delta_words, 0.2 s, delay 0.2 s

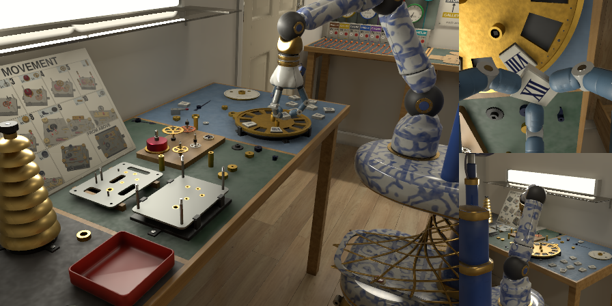R 165 409 1165, -1 100 0, 42 0 -91, 29, tips 0 -22 131, 20 11 132, -20 11 133. Base. Camera 1269, 1 41 91, 100 -2 0

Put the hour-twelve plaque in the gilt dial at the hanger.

R left 35 up 11 away 52 tipnear 4 cw 8 tipright 1 close 15t500506497i487496493m513496492 B500500500
